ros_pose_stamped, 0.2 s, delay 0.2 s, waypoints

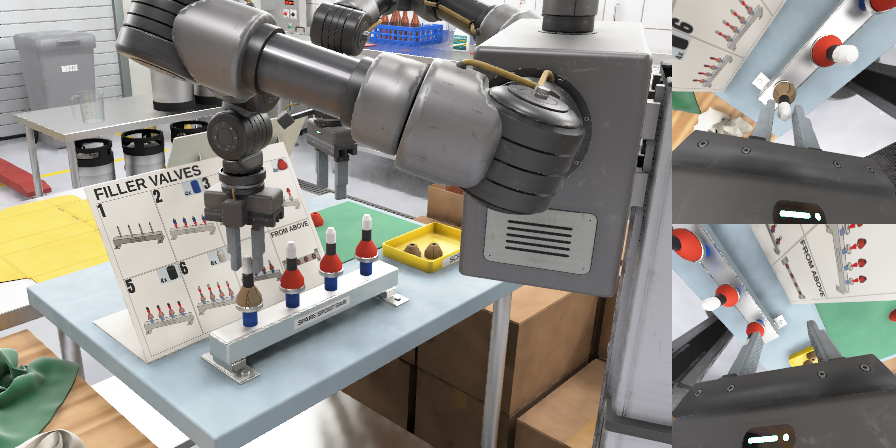R 447 -212 210, 0 0 -100, 75 -66 0, 62. L 482 59 165, 0 0 -100, -100 -9 0, 25. Base. Camera -2 928 615, 34 -87 -36, -93 -36 0
right_pose: {position: {x: 0.4471, y: -0.2119, z: 0.2096}, orientation: {x: 0.911, y: 0.412, z: 0.002, w: 0.001}}
right_gripper: {position: 0.0623}
left_pose: {position: {x: 0.4818, y: 0.0585, z: 0.1650}, orientation: {x: 0.739, y: -0.674, z: -0.001, w: 0.000}}
left_gripper: {position: 0.0251}
base: {forward: 0.0000, left: 0.0000, turn_left: 0.000}

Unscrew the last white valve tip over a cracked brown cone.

right_pose: {position: {x: 0.4467, y: -0.2122, z: 0.2098}, orientation: {x: 0.911, y: 0.412, z: 0.002, w: 0.001}}
left_pose: {position: {x: 0.4819, y: 0.0589, z: 0.1648}, orientation: {x: 0.364, y: -0.931, z: -0.001, w: -0.001}}
